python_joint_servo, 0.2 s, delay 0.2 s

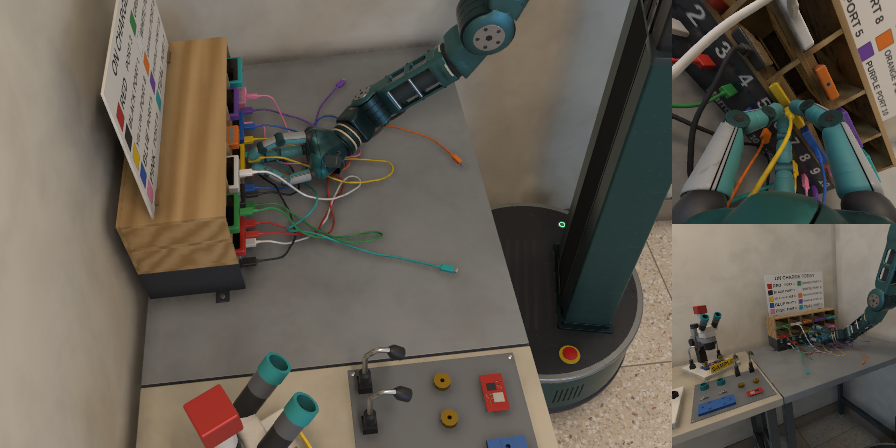R joints -9 13 42 104 -50 -60, 573 193 85, 92 38 9, 30 -84 46, 4, tips 0 -10 153, 14 8 156, -5 3 152. Torso joints 726. Base. Camera 245 1081 1058, 13 -61 -78, -99 -14 -6
arm.servo_j([-0.154, 0.227, 0.733, 1.810, -0.865, -1.044])
arm.gripper.move(0.004)
arm.move_thumb(0.000, -0.010, 0.153)
arm.move_index(0.014, 0.008, 0.156)
arm.move_middle(-0.005, 0.003, 0.152)
torso.move(0.726)
base.move(0.000, 0.000, 0.000)

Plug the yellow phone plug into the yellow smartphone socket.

arm.servo_j([-0.154, 0.226, 0.733, 1.810, -0.866, -1.045])
arm.gripper.move(0.000)
arm.move_thumb(0.000, -0.008, 0.153)
arm.move_index(0.002, 0.001, 0.149)
arm.move_middle(-0.010, 0.005, 0.151)
